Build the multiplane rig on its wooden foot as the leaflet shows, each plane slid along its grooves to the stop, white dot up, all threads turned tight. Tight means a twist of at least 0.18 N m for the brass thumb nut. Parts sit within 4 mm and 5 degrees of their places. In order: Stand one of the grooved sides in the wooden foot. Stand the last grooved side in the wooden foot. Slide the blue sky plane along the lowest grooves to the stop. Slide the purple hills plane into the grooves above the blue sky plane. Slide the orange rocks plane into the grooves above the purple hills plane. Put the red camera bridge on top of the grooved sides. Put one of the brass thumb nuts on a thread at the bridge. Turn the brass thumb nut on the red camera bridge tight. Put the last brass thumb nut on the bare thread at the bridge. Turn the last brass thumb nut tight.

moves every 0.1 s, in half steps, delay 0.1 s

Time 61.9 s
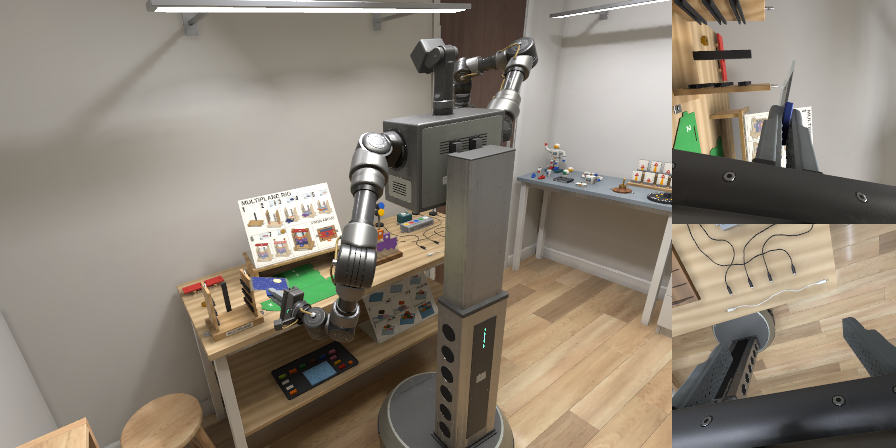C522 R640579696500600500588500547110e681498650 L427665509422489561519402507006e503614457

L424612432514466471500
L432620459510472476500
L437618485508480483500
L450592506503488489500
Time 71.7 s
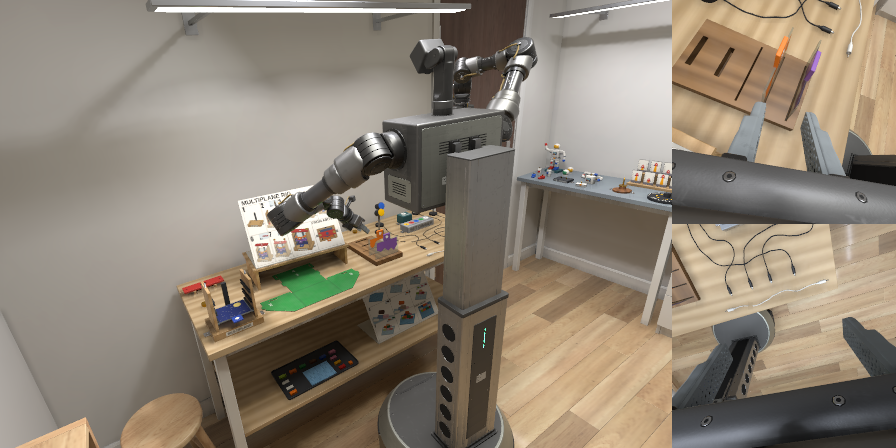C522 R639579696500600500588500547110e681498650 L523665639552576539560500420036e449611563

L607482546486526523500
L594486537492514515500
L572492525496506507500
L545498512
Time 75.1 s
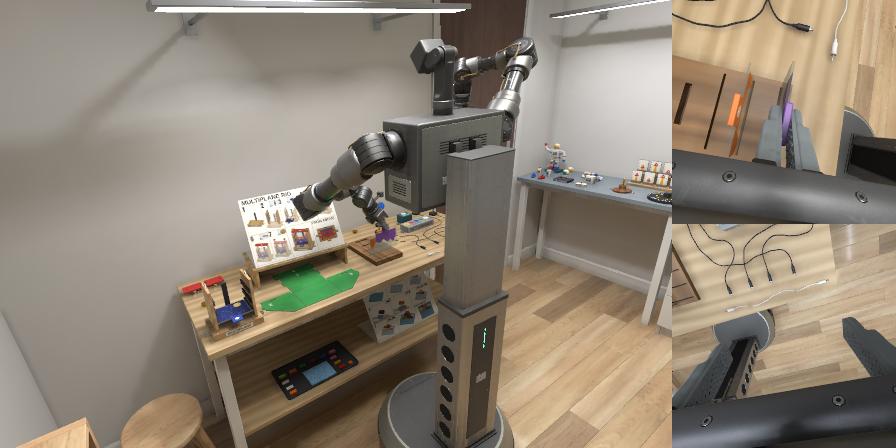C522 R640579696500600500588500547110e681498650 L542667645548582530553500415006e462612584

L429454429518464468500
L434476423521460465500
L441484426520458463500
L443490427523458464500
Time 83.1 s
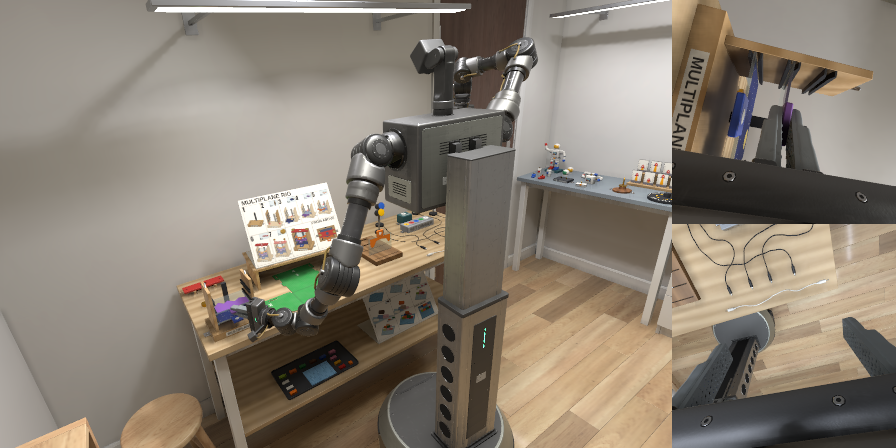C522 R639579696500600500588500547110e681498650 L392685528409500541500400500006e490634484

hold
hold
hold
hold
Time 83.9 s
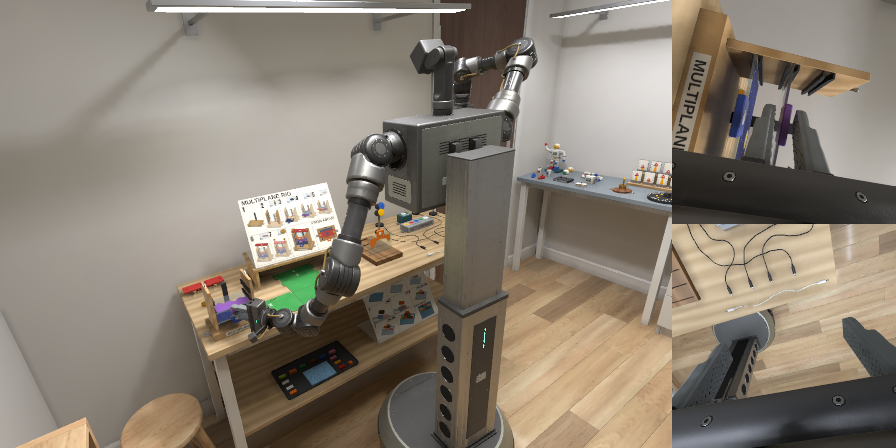C522 R639579696500600500588500547110e681498650 L394685526409500542500400500018e491634482

L543484475499502502518
L561466503498506507500
L579450535495512512500
R502500499 L593440561489522520500
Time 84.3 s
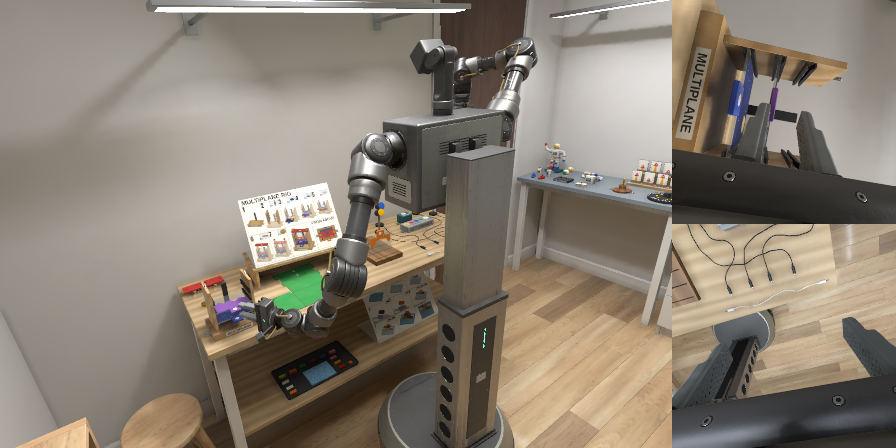C522 R639579696500600500588500547110e681498650 L405679525411498545504400502036e496629474

L596442574484530525500
L590450580482538532500
L586458581481540535500
L580466581480542537500
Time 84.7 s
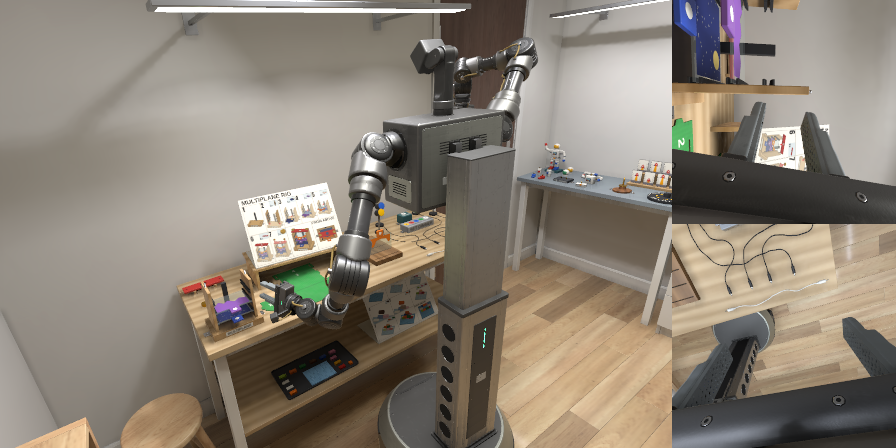C522 R640579696500600500588500547110e681498650 L421670538422489562521403509036e497625469

L580474583480542537500
L579480585480544537500
L579484585479542535500
L577488586479542535500
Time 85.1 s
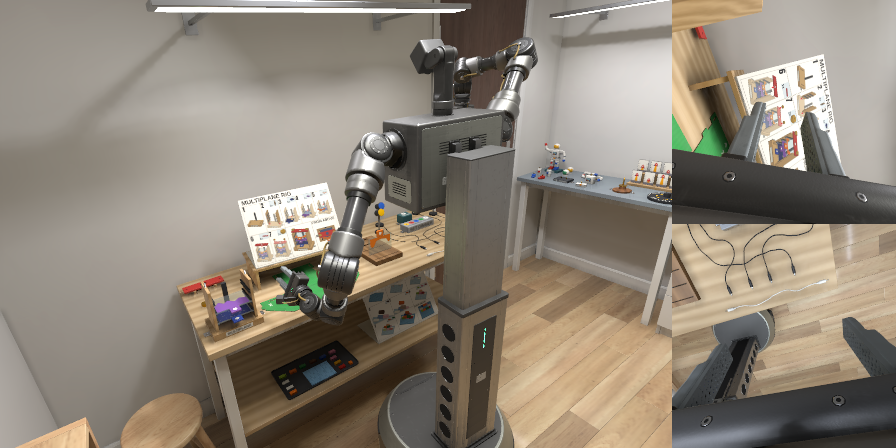C522 R639579696500600500588500547110e681498650 L436665554445483582546412513036e490622468

L578492588479542535500
L576498588479542535500
L576502588479544535500
L574504589479544535500
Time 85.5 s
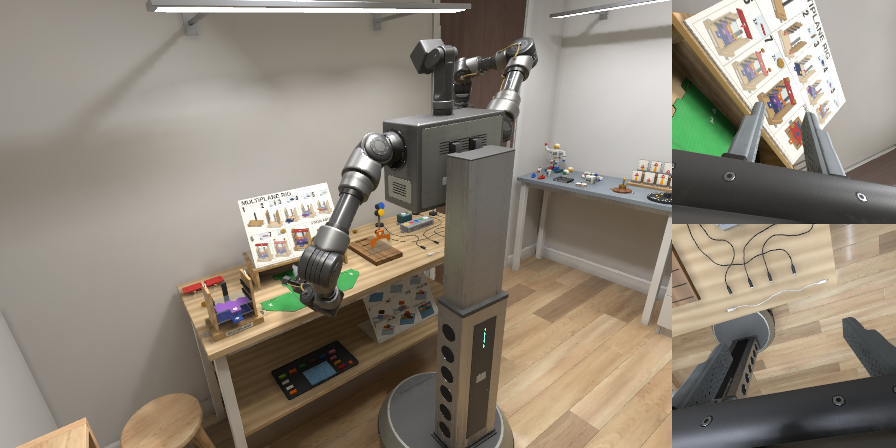C522 R639579696500600500588500547110e681498650 L453664573476487596570429508036e475617473

L571506588479542535500
L571510588479542535500
L573512585477542536500
L572512583477542536500
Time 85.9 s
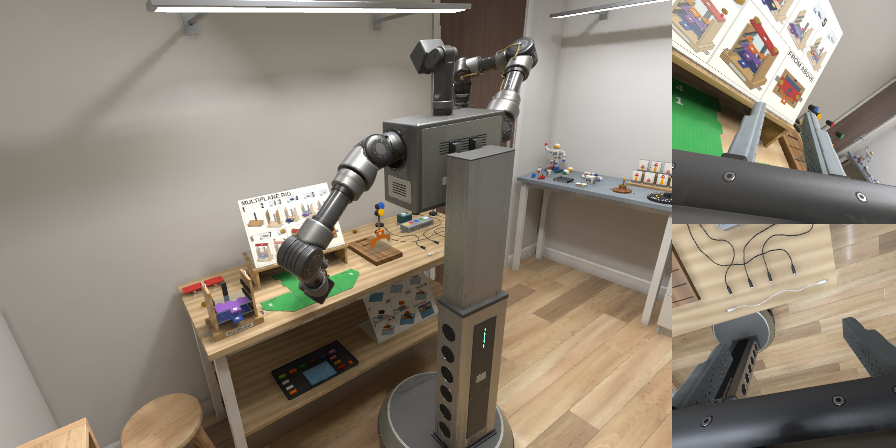C522 R639579696500600500588500547110e681498650 L465665588502497600584445497036e465614479

L570512584477542536500
L570512584479542535500
L570512582477542536500
L571512579477544536500
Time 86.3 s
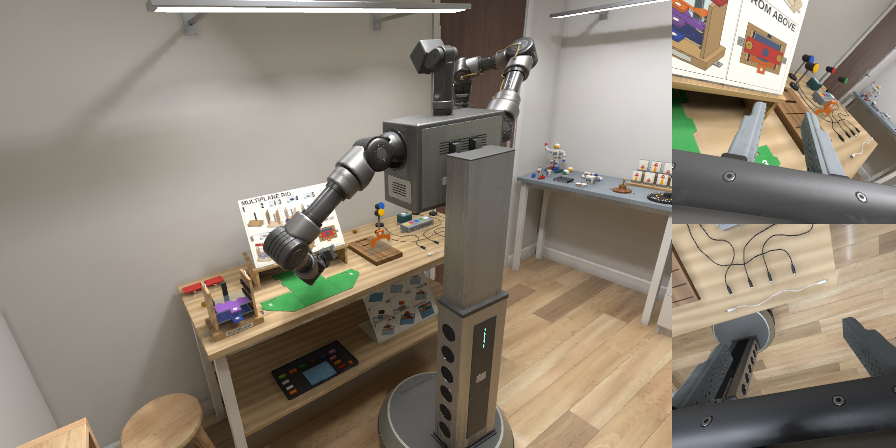C522 R639579696500600500588500547110e681498650 L481667606530517594591466477036e452612494

L570510577477544536500
L570508577477542536500
L570508576477542536500
L569504574479542535500
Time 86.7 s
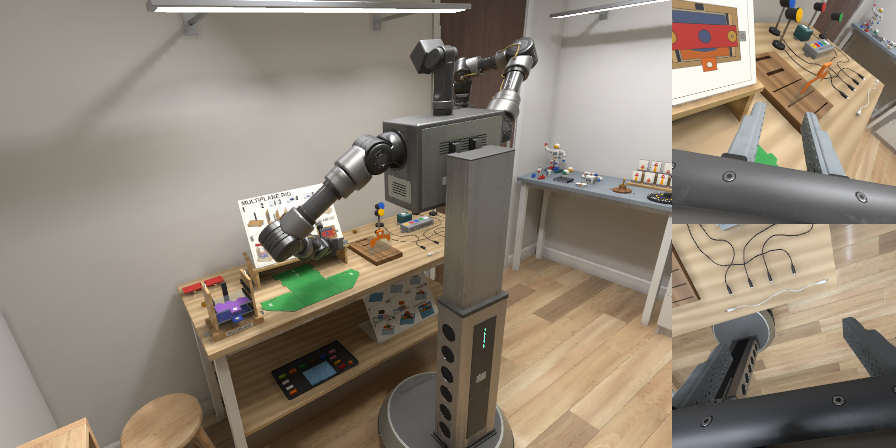C522 R639579696500600500588500547110e681498650 L494669619546536581589481458036e447613506

L571500573479542535500
L571498571479540535500
L572496569477540536500
L571492565477540536500
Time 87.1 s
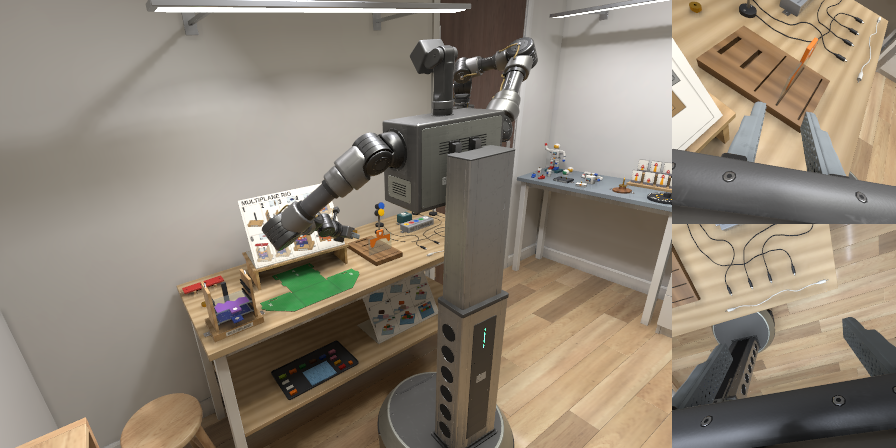C522 R639579696500600500588500547110e681498650 L509669635555561558575495434036e445615539

L573486564479540535500
L580482568478540533500
L585478571480536531500
L587472570484526523500
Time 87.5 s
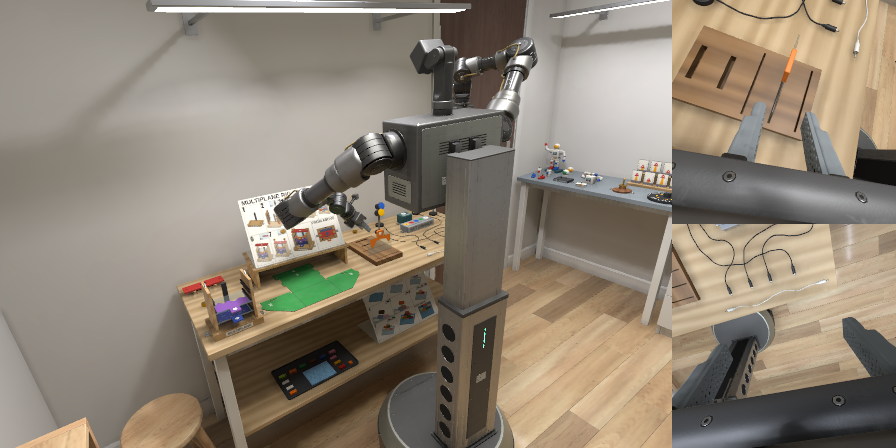C522 R639579696500600500588500547110e681498650 L524666648551579534556500417036e453609575

L579474563490516515500
L560482543496508507500
L539490526
L515498510
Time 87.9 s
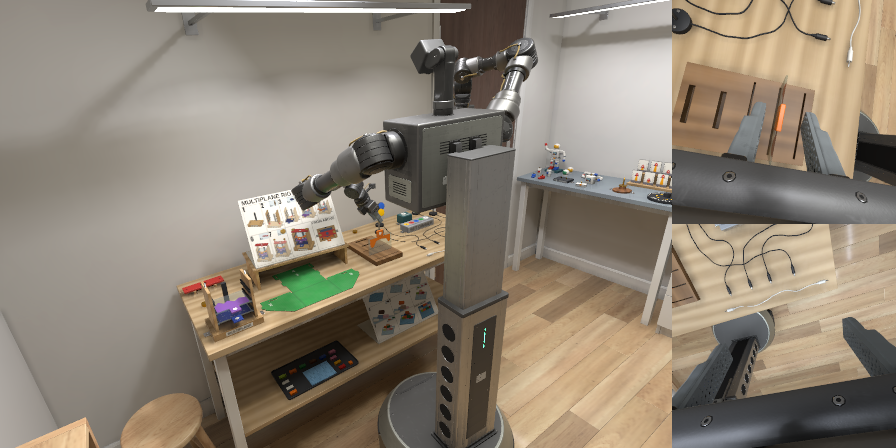C522 R640579696500600500588500547110e681498650 L537662658548584527549500413036e464604593

L503500503500500500500
hold
hold
L502514499
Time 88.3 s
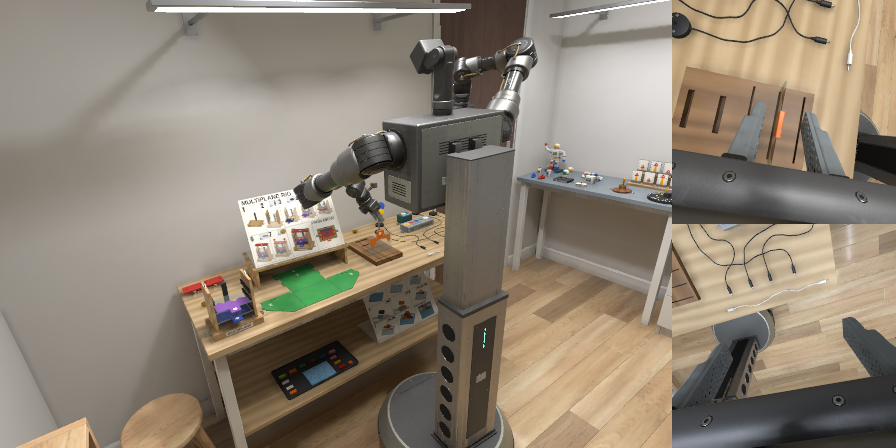C522 R639579696500600500588500547110e681498650 L538662659548584527549500413036e465604594

L503530497
L503548495
L501558496502498501500
L499560496
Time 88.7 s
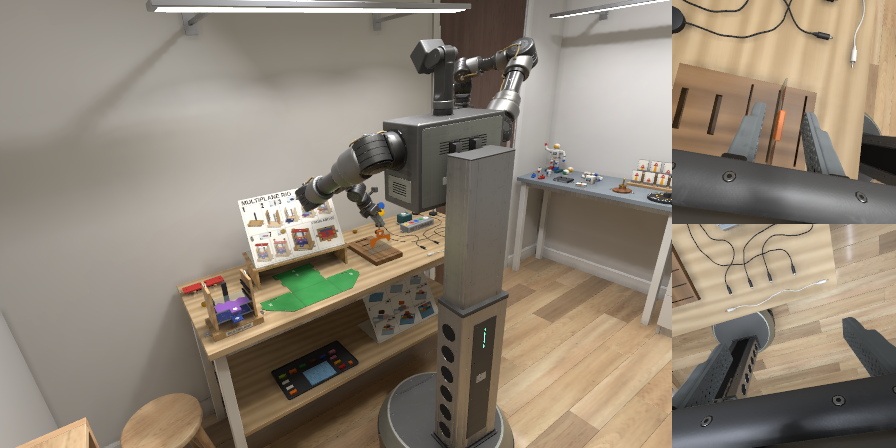C522 R639579696500600500588500547110e681498650 L538670658547584527549500413036e467608592

L501554498
L500546500
L500538500
L500522500
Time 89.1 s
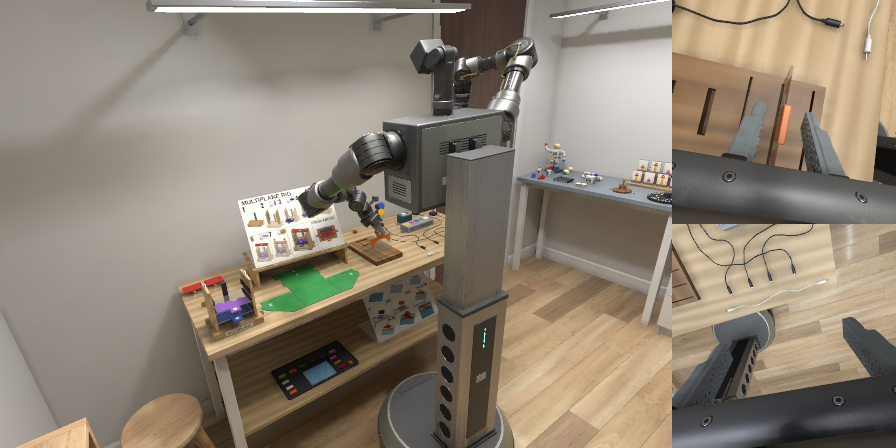C522 R640579696500600500588500547110e681498650 L538680658547584527550500413036e469613590

L500508500
hold
hold
hold
hold
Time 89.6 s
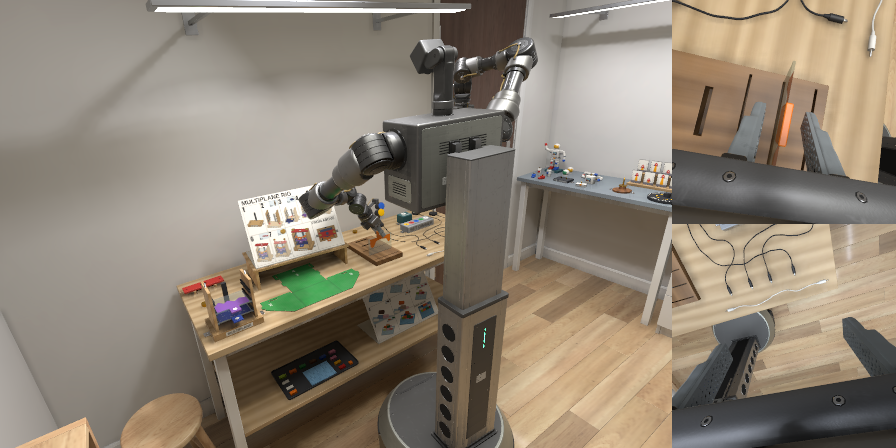C522 R639579696500600500588500547110e681498650 L538681658547584528550501413036e469613590

L500498500500500500464
hold
hold
hold
hold
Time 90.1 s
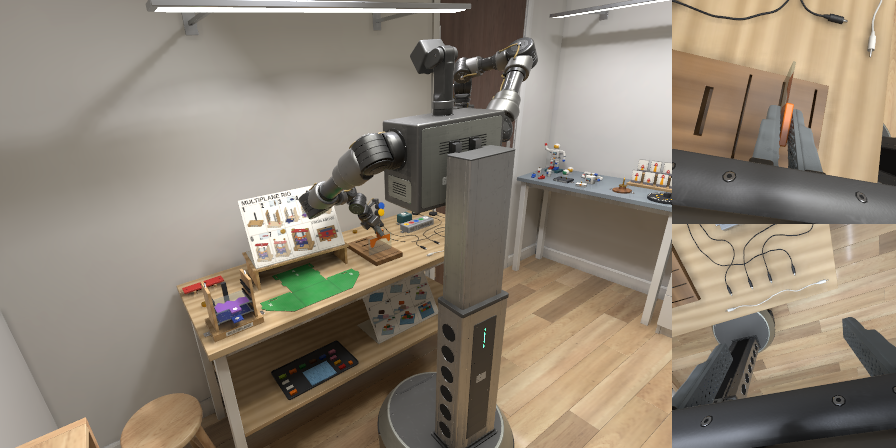C522 R639579696500600500588500547110e681498650 L538681658547584528550501413006e469613590

hold
L500498500
L500486500
L500470500
L498454499
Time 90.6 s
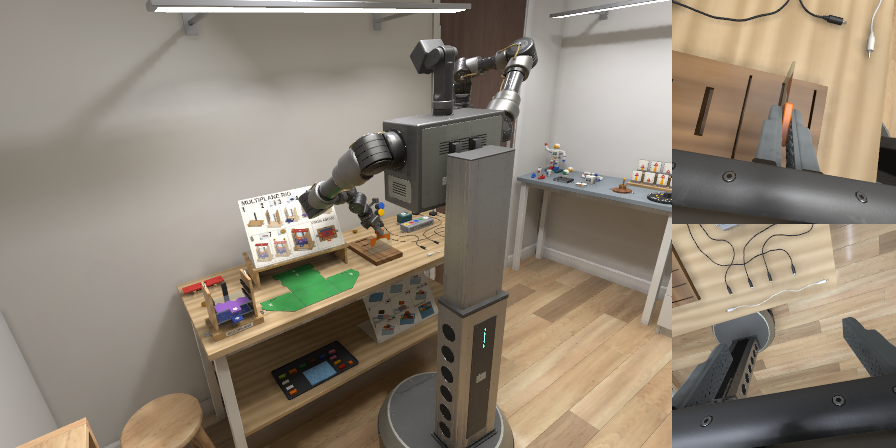C522 R639579696500600500588500547110e681498650 L538679658547584528550501413006e469613590

L498444499
L499434498
L500428500
L500436500498500499500
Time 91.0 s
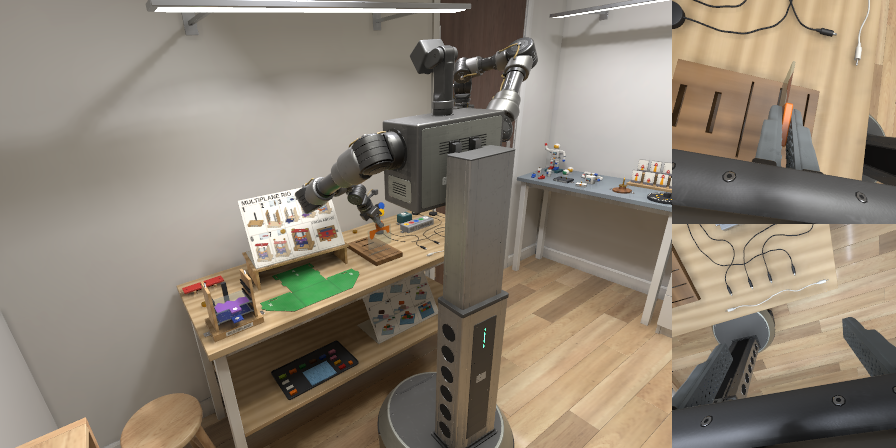C522 R639579696500600500588500547110e681498650 L538666658547584528550501413006e466606592

L500452500
L502474499
hold
hold
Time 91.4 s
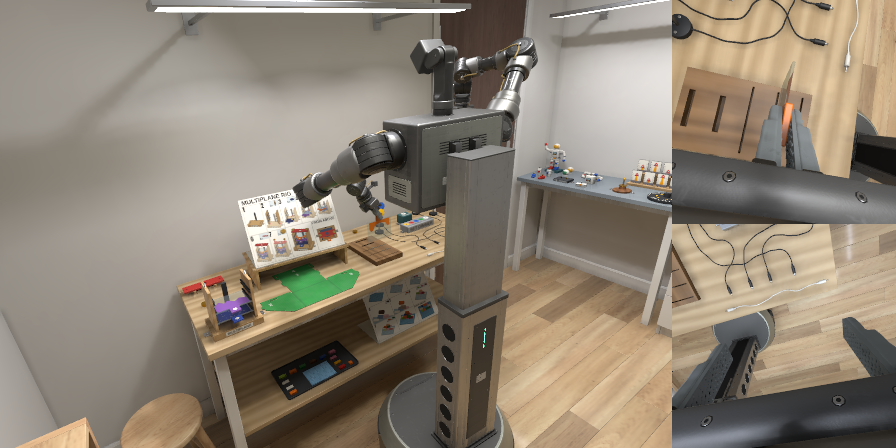C522 R639579696500600500588500547110e681498650 L538660658547584527550500413006e465603594

hold
hold
hold
L499500498
hold
L498500499
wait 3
B495500505
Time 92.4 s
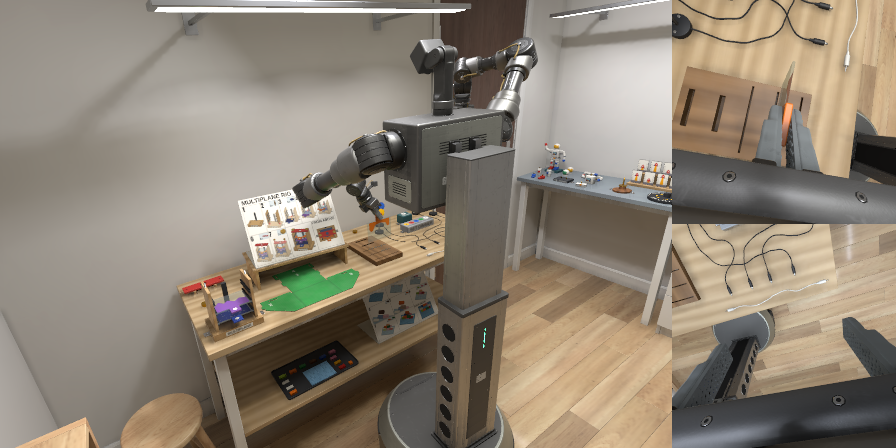C522 R639579696500600500588500547110e681498650 L538660658547584527550500413006e464603594

B483500516
B469499529
R500494487 L501496489 B461499537
B465499533
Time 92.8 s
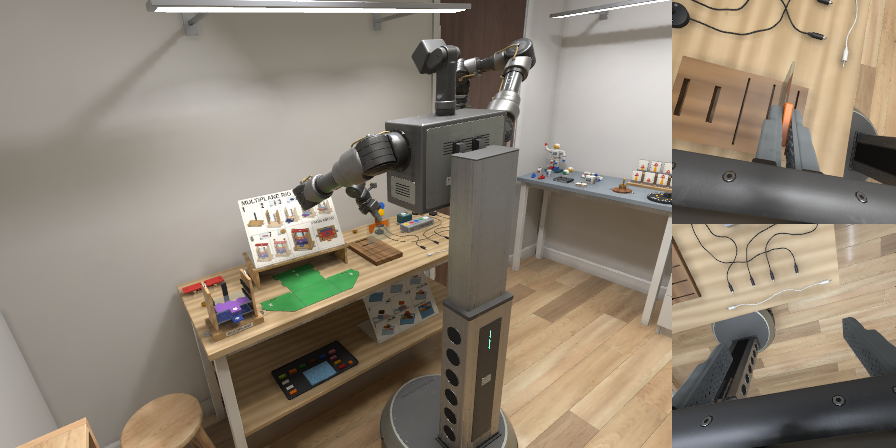C522 R635580693500600499585500552110e679498647 L536661648546584529555499416006e467603575

B479500519
R500504508 L500502506500500500500
hold
R497512524
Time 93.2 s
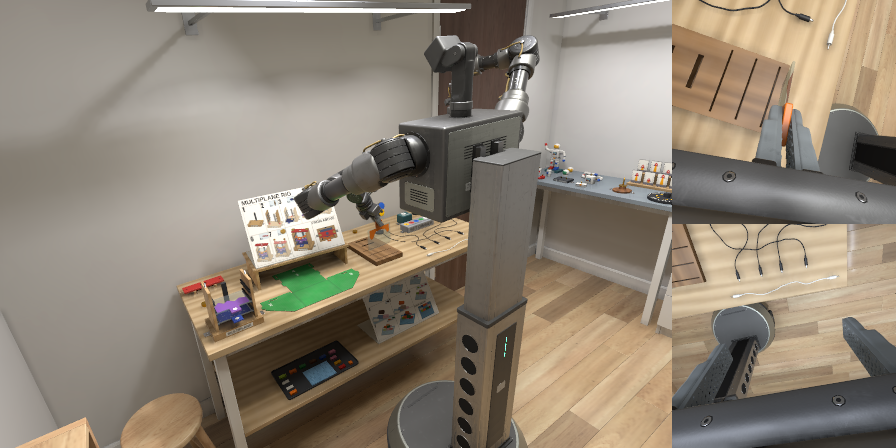C522 R632577683500600501583499556110e678498645 L535659635544584533559501419006e469603566

L499502504
hold
hold
hold
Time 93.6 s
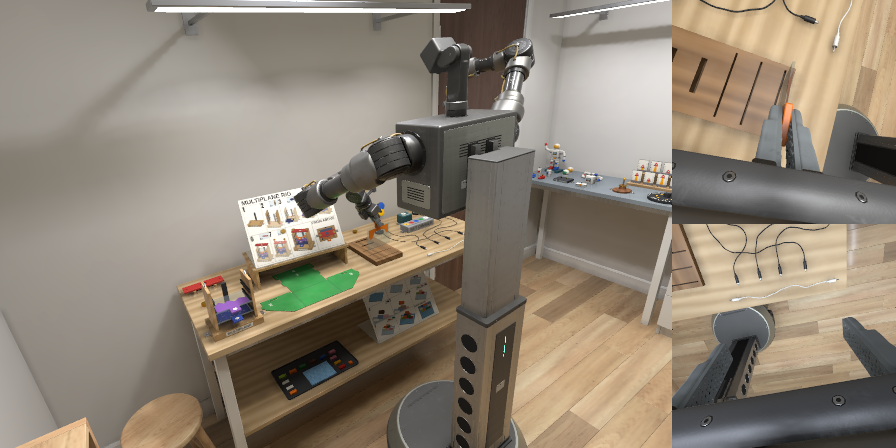C522 R632579687500600500583500556110e678498646 L535660638544584532559500419006e469603567

hold
hold
hold
L498496494
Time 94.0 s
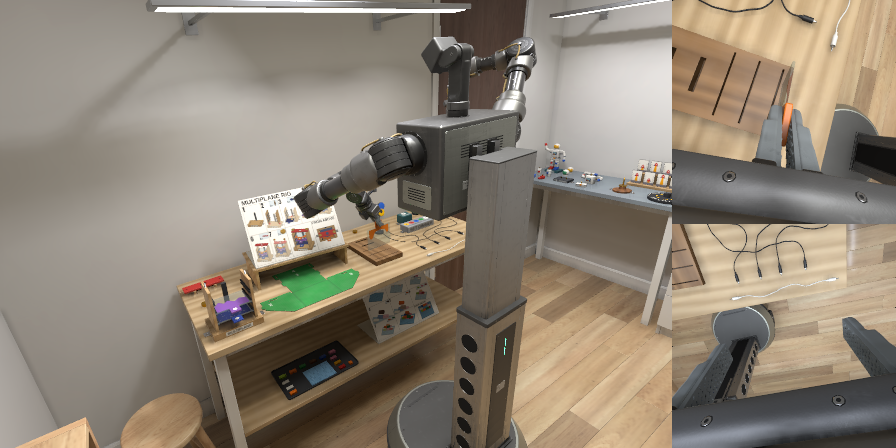C522 R632579688500600500583500556110e678498646 L535660639544584532559500419006e469603567

L485490484
L466484475501498498500
L438486460504492493500
L417490443509484487500
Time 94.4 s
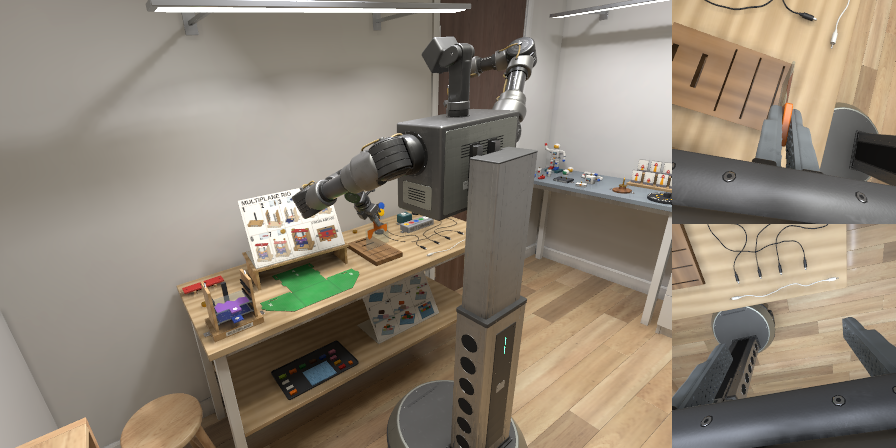C522 R632578686500600500583500556110e678498646 L531658635545583533560500420006e463603560

L407492431514474477500
L409492424520464469500
L418494424523460466500
L425494428523458466500
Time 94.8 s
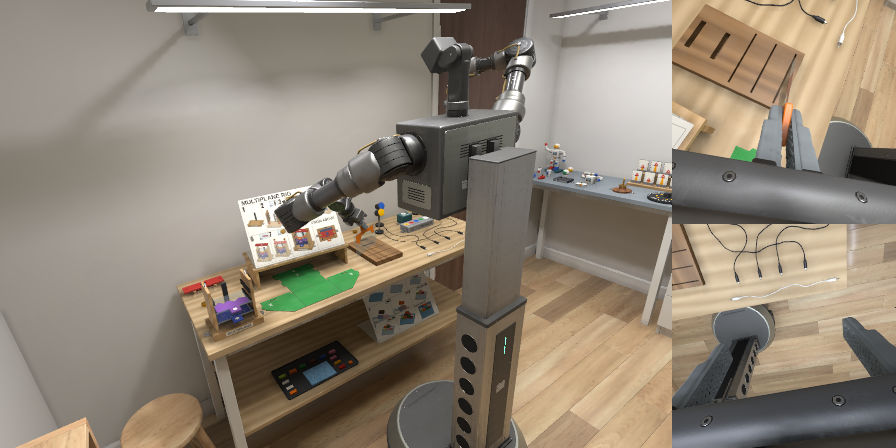C522 R632579687500600500583500556110e678498646 L513657622549572550574497432006e452608527

L430496431523458466500
L432500432525458466500
L435502427525458466500
L436502423525458466500
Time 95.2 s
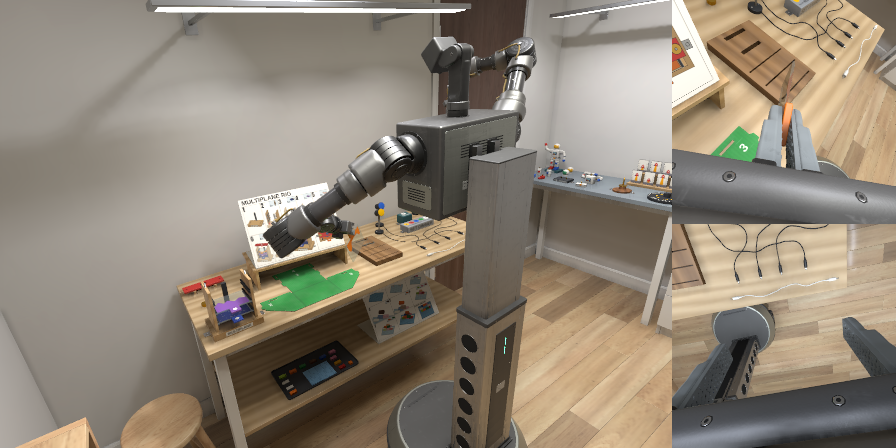C522 R632579687500600500583500556110e678498646 L500656608546551573588487454006e453609494

L437504418523458466500
L440506415523458466500
L442508415523458466500
L444510414525458466500
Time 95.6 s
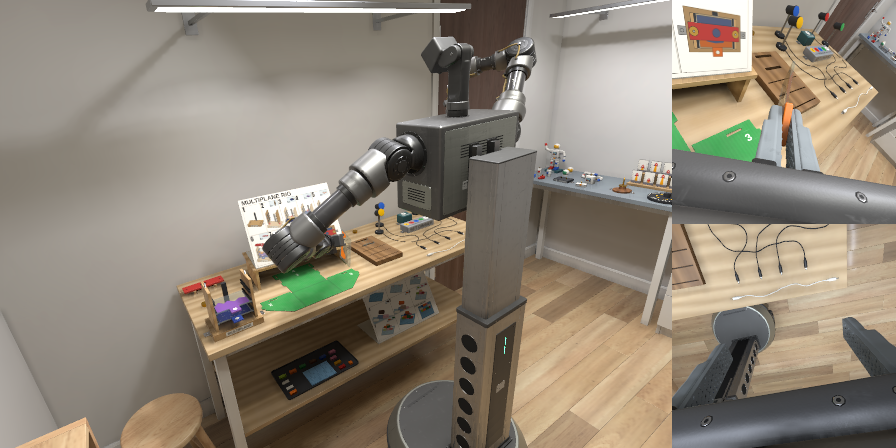C522 R632578687500600500583500556110e678498646 L488657592532529590593472476006e459606472

L446510414525456466500
L447512409523456466500
L448514407523456466500
L449516404525458464500
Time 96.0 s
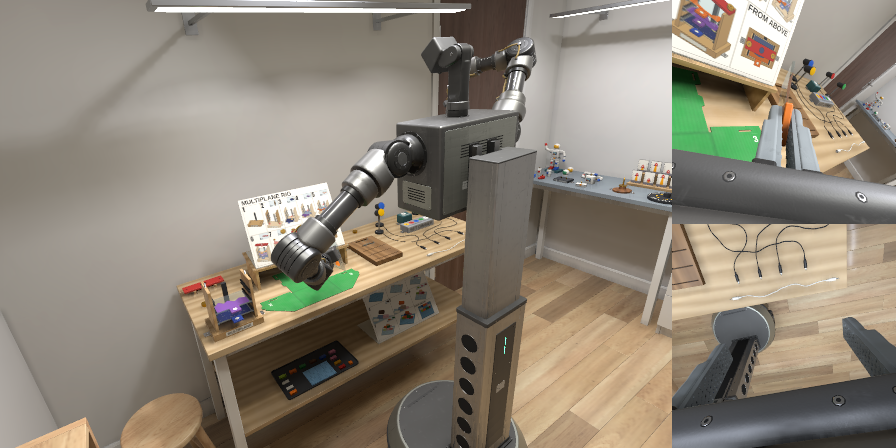C522 R632579687500600500583500556110e678498646 L477658575510510599588453496006e468607459

L450516406525458464500
L450518406523456464500
L447518405523456466500
L447520403523456466500
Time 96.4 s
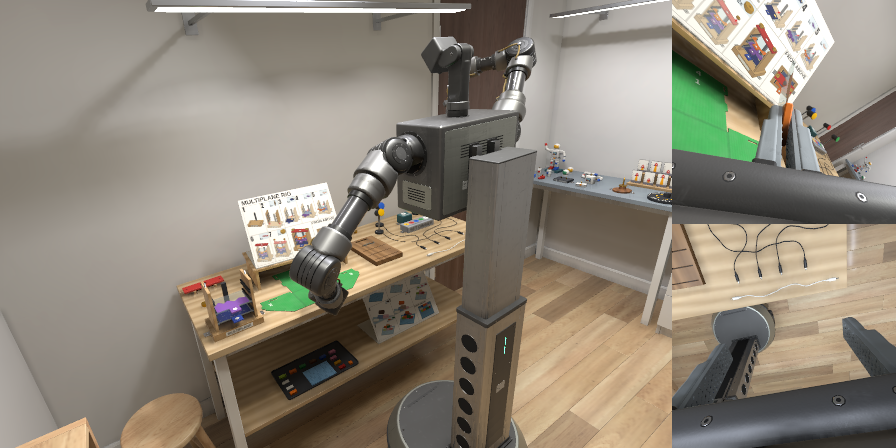C522 R632579687500600500583500556110e678498646 L467661557483495598574433510006e483613450

L445520404525456466500
L443522404523456464500
L439524405523456464500
L435524406523458464500
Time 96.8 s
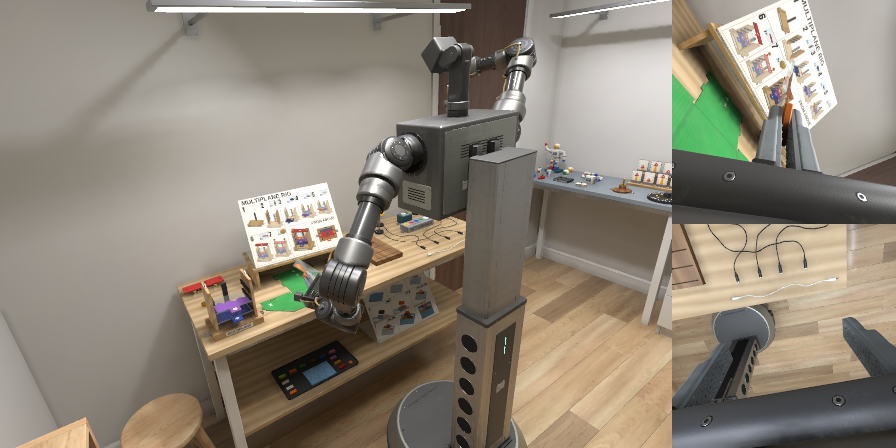C522 R632578687500600500583500556110e678498646 L456664539454488588553417516006e499619445

L430524410525456464500e560526497
L426524411525456464500
L421524415523456464500
L418524418523458466500
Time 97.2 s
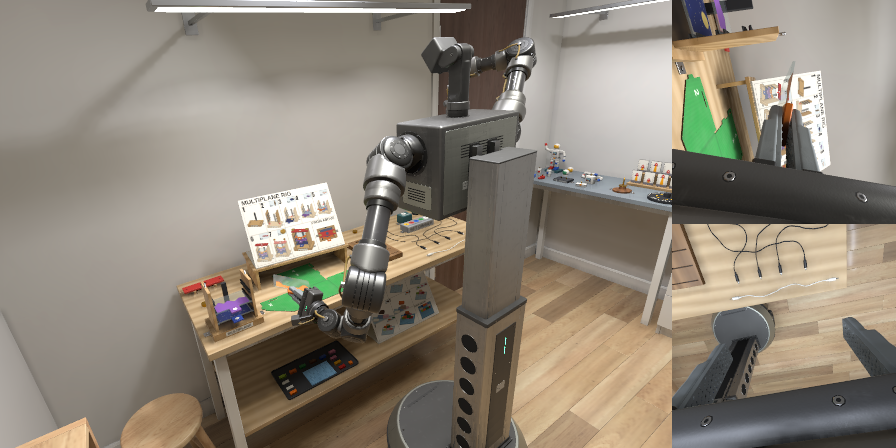C522 R632579687500600500583500556110e678498646 L444668523432488572531406514006e506622445

L404524420522458467500
L392526423520462469500
L382524438516470475500
L386520460510480483500
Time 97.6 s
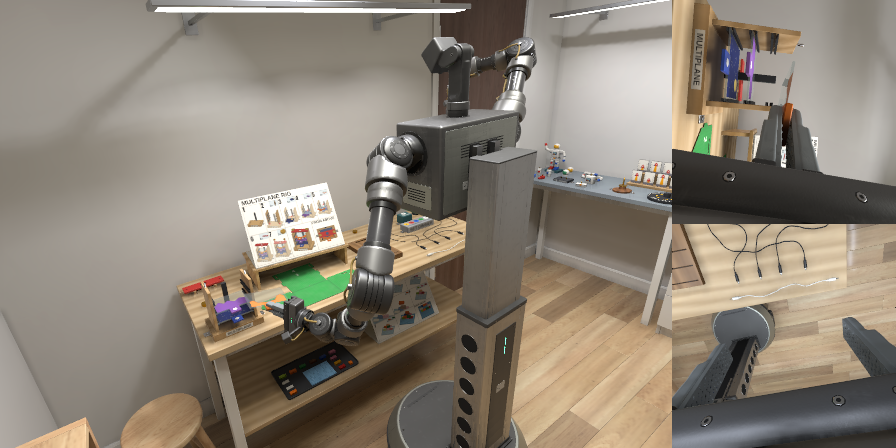C522 R632579687500600500583500556110e678498646 L423672506412497548505400503006e507624447

L409514487
L441510505
L472506510
hold
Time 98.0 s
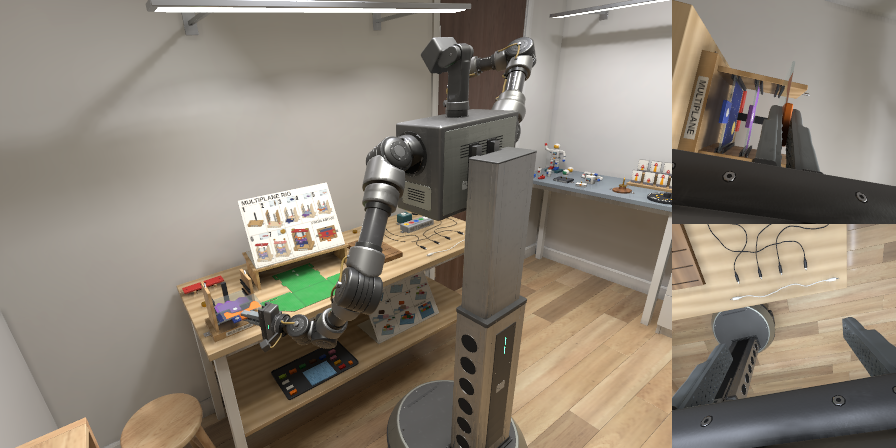C522 R632578687500600500583500556110e678498646 L407675504410500543500400501006e501626451

hold
L502500499502500499500
hold
hold
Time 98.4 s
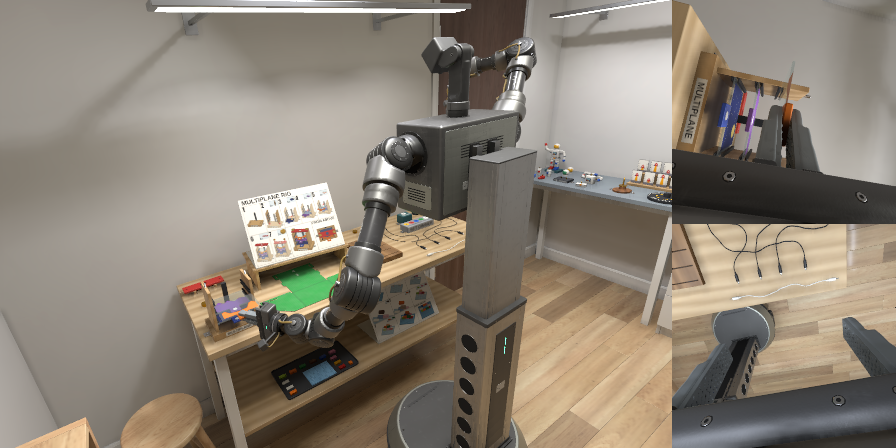C522 R632579687500600500583500556110e678498646 L407675504409500542500400500006e501626451

L499500502
L498500507
L496500509501498502500
L495502512
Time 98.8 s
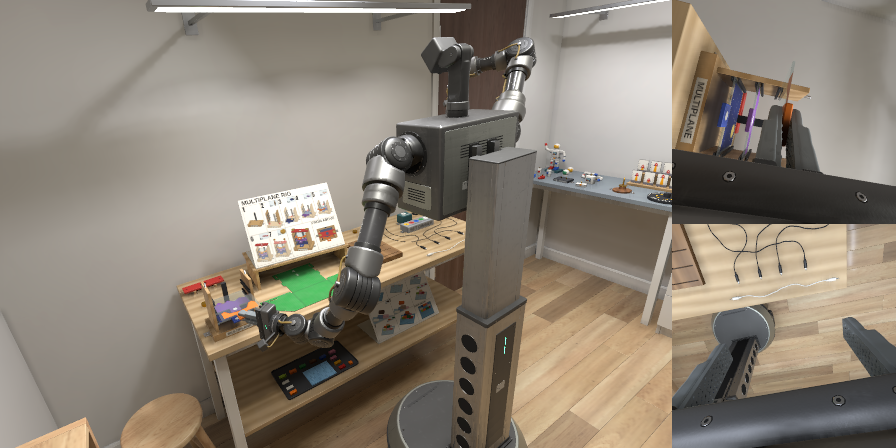C522 R632579687500600500583500556110e678498646 L406675505409500542500400500006e501627452

L493502512
L493500510
L495500510
L495498510
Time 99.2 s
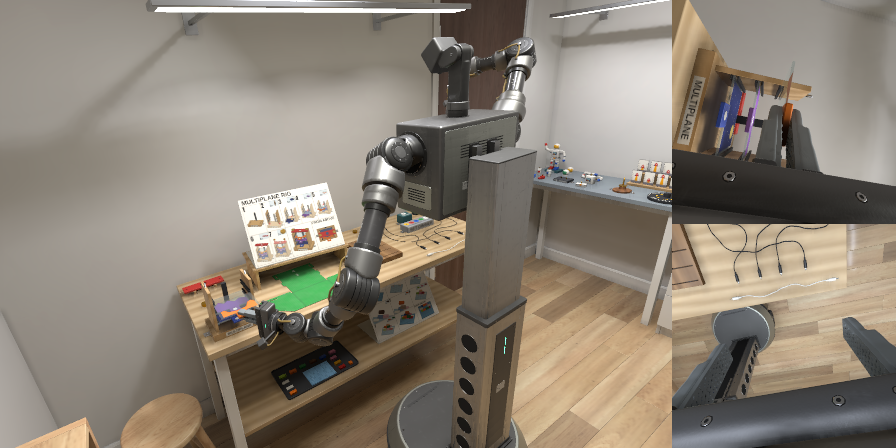C522 R632579687500600500583500556110e678498646 L405675507409500542500400500006e500628454

L495500510
L493500510
L495500510
hold
